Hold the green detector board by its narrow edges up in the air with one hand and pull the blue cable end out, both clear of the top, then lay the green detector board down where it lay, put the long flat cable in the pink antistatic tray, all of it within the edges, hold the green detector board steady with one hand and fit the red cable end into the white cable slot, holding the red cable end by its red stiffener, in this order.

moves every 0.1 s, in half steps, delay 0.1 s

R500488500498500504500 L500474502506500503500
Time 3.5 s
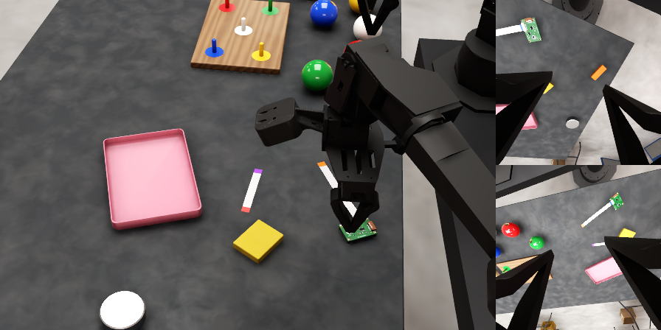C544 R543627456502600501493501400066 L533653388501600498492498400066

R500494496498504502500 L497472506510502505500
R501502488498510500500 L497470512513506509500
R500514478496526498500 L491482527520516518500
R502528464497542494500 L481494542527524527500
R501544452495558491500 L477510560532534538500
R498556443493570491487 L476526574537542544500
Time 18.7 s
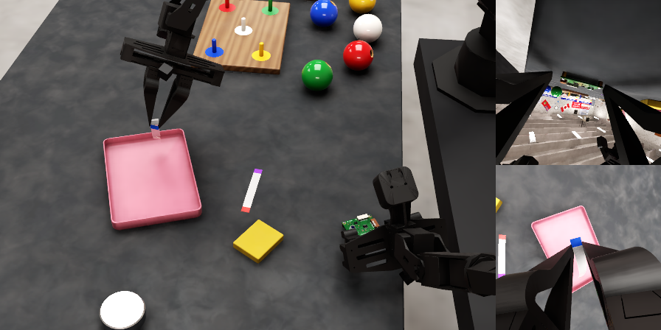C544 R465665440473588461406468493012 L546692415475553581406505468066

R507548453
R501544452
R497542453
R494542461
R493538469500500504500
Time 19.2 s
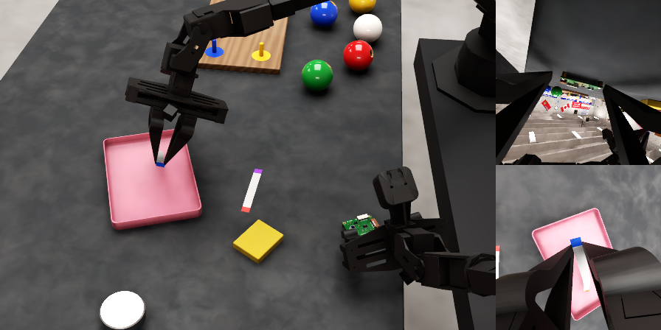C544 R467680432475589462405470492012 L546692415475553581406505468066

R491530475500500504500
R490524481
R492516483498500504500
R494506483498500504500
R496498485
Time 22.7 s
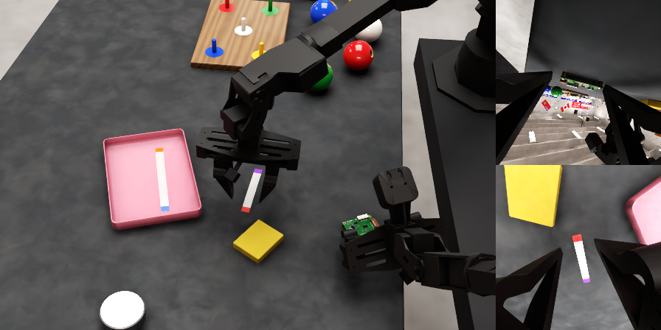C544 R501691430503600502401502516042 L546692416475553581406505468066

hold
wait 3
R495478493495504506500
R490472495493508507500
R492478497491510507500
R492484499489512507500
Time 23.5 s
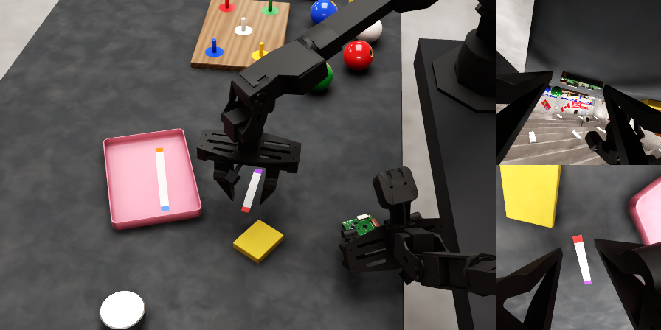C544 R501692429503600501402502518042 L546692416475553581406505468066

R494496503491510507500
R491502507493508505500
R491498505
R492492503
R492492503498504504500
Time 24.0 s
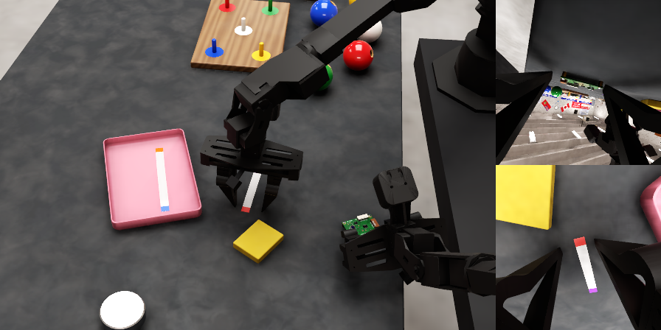C544 R502696430503600499402503521042 L546692416475553581406505468066

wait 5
R488476501497502506500
R484460498495502508500
R484456502
R485456504
R489472509497500506500
R491486511500500504500
R491492507
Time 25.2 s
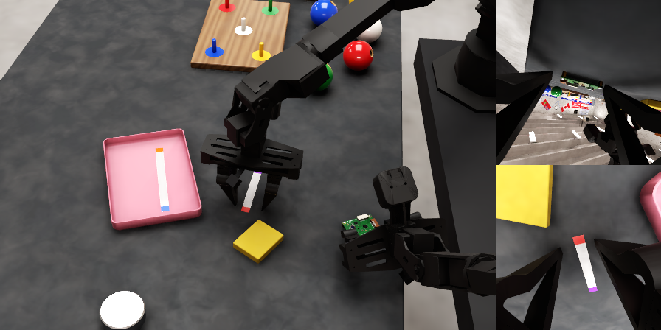C544 R502696431503600499402503522042 L546692416475553581406505468066

R491494507
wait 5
R493494507500500504467
hold
hold
hold
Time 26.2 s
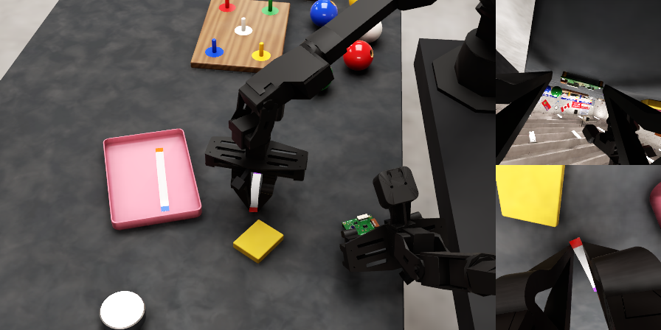C544 R503696430503600499402503520012 L546692416475553581406505468066

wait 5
R477468510497504506500
R471444507495504510500
R473424505
R480410500493502509496 L497478512506500501480
R503398490495496510500
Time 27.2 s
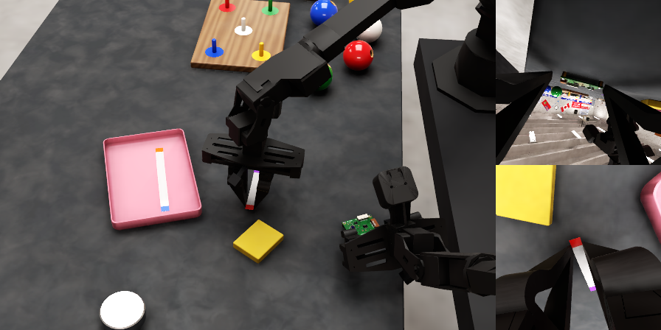C544 R502696431503600499402503522012 L546692416475553581406505468066

R526398485495486510490 L497478510506498501476
R552410486495476508500
R578428488497466508500
R599450495497460508500
R613464500499456508500 L501480512506502503490
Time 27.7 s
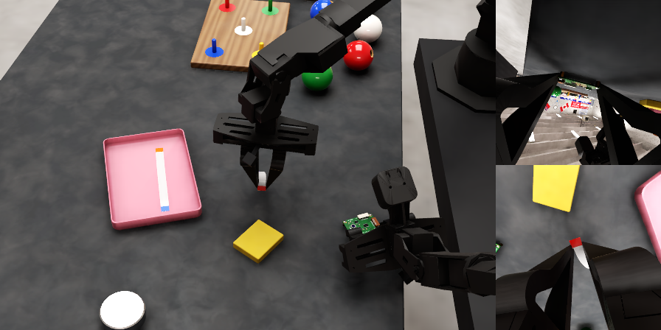C544 R509685431502600499401502513012 L546692416474553581406506467049

R618474503499454508500 L503484512
R618478503499454508500 L503486512
R609484500497458508500 L500484514
R595494496497464508500 L500482516
R574510490500474504500 L498482518
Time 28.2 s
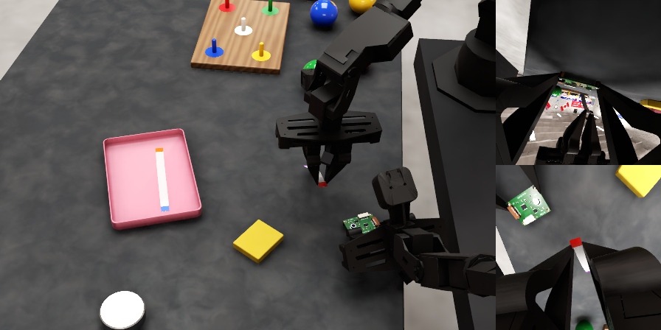C544 R532685433501600501401501483012 L546692416475552581406505467049

R552524486500482502500
R526524479500490504500 L500484514506500503500
R507520475
R500518478498498504500
R498510482
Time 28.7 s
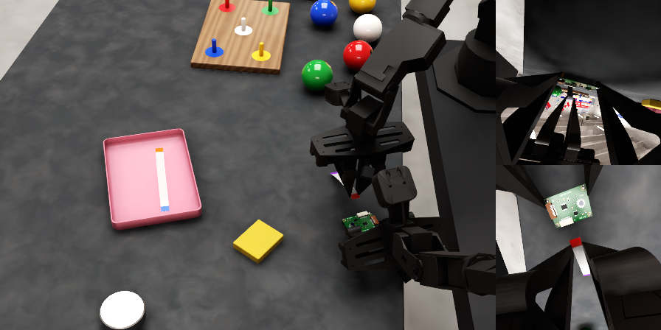C544 R542691431501600502404501471012 L546692417474552582406505467049

hold
R496494485
hold
hold
hold
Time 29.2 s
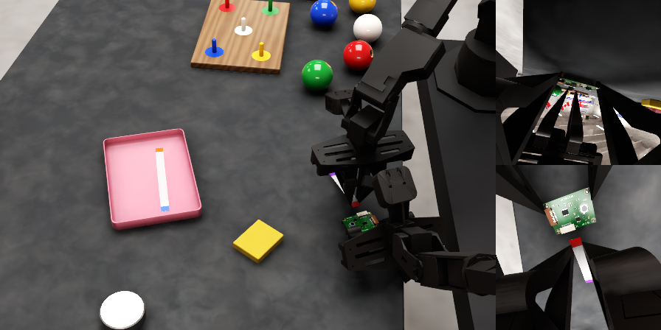C544 R542693430500600502404501471012 L545692417474552582406505467049

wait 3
R497492490
R501496490498500502500
R505500490496502502500
R509502491496502500500
R509502493
R507502493
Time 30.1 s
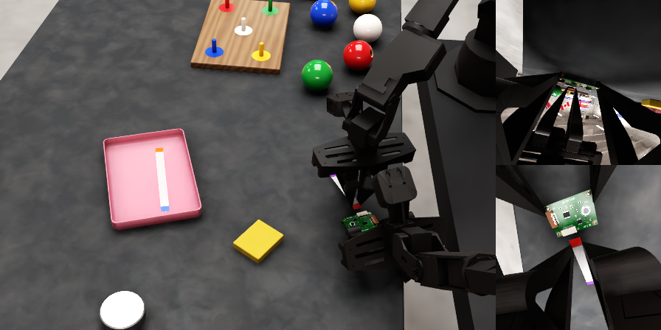C544 R543694430501600501404501472012 L545692417474552582406505467049

hold
hold
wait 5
R503492490498500502500 L501482512
R501490488496498504500
R502488486 L500480514
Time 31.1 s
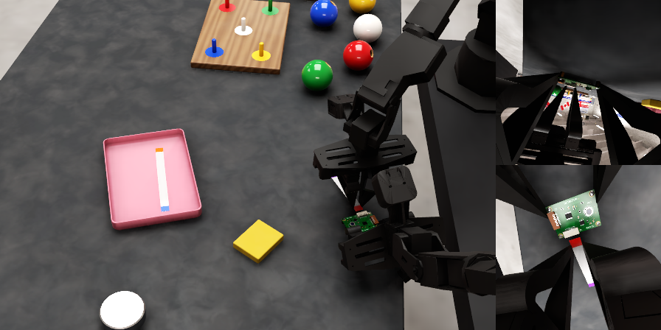C544 R543694430501600501404501472012 L545692417474552582406505467049

R502486486 L500478514506500501500
R501486488496498504500
hold
hold
L500478514
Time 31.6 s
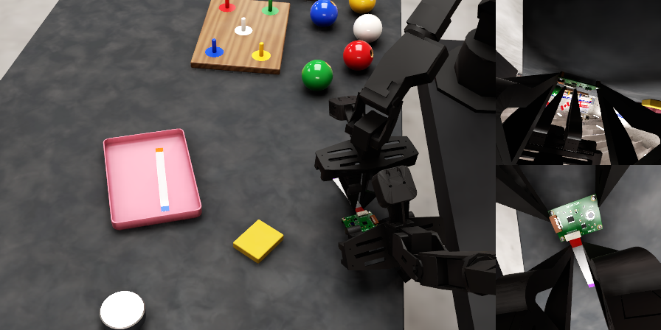C544 R544695429500600500404500472012 L545692417474552582406505467049

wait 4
R502484486496498504500 L498478514
R502482482 L496476514
R505482476494496503500 L494474513508498501500
R505482472 L494472515
hold
R505482472
R505482472 L494472513
hold
L494472513508500503500
hold
hold
hold
R510482465491494505500 L494474513
R515480459491492505500 L494476513
R519480452489492505500 L497478512
R526480445487490507500 L497482512506500501500
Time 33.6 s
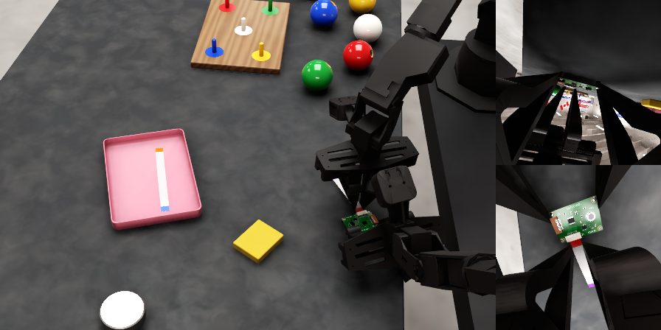C544 R544695429500600500404500472012 L545692417474552582406505466049

R529480437487488507500 L499484512
R534478429485488506500 L501486512504500500500
R539476424485486506500 L503488512
R543476418483486506500 L505490513
R543474420483486506500
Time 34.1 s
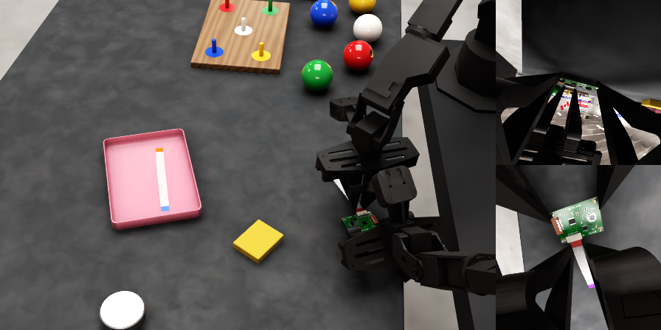C544 R544695428500600500404500471012 L545692417474551582406505467049

hold
L505490513504500498500
hold
hold
hold
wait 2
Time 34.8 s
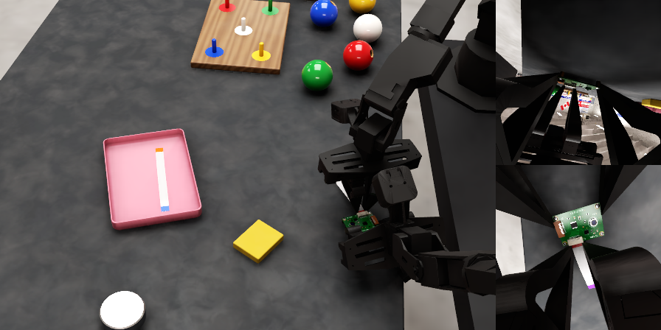C544 R545695428499600499405499470012 L545692417473552581406504467049

R529474439487490505500
R520476450489492505500 L503488512
R512478461491494505500 L503486512
R505480474492498503500 L503484510
R497482488494500503500 L501482510
R490482499496502504500 L501480510506500501500
R490484501
hold
R492484495 L501478510
R495484491496500504500 L503478512
R497484490
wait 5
R497484490496498504516 L503478512506500501517
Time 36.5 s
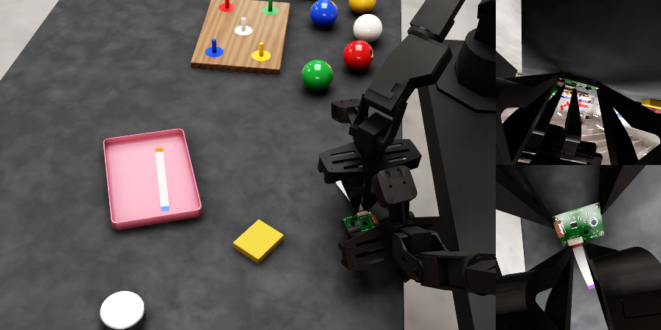C544 R545695428499600499404499471012 L545692417473551582406504467049

hold
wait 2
R495478491 L497470510
R489468493495500506500 L495454510510500503500
R488458497 L493440505
R488446503 L492426497510498503500
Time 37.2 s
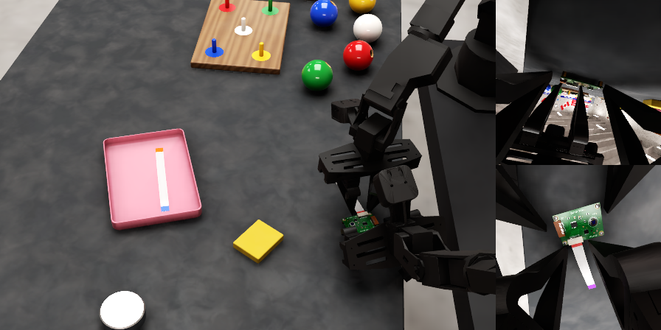C544 R545695428500600499404499470028 L546692417474551582406505467066

R484430514493502505500 L496410485
R483418528 L499400472
R481406544 L503392456
R480396556 L506388444
R480392558 L505388440
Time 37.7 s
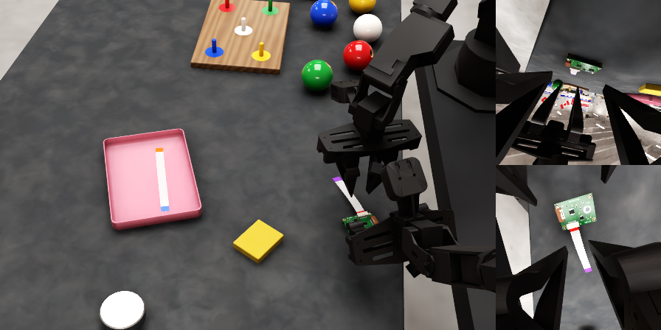C544 R544686431499600498404499471028 L547683413473551582406505466066

R476392554 L504396442
R479404544493500505500 L501410450
R481422530 L502426464
R484438514 L501442476
R487454505
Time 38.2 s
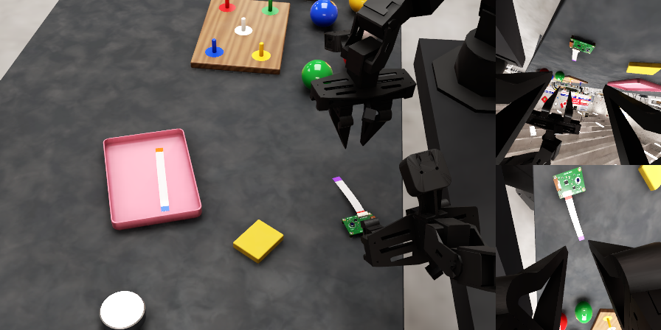C544 R541671442500600498404499471028 L549670402473550582406505466066

hold
hold
hold
hold
hold
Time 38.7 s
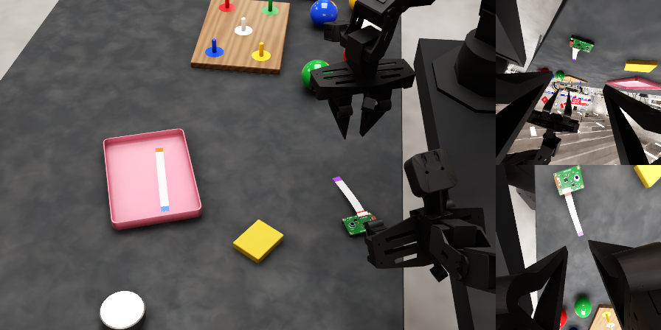C544 R541669443500600498404499470028 L550669400473550582406504466066

hold
hold
hold
hold
hold
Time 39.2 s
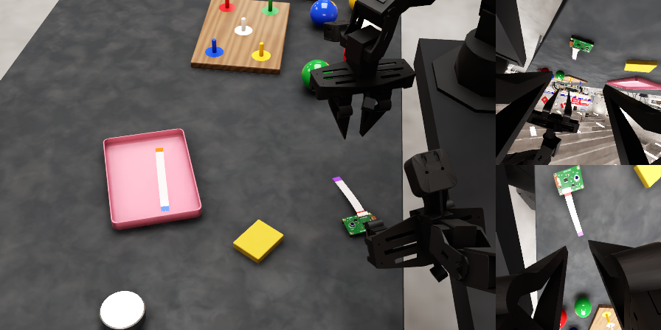C544 R541669443500600498404499470028 L550669400473550582406504466066

done
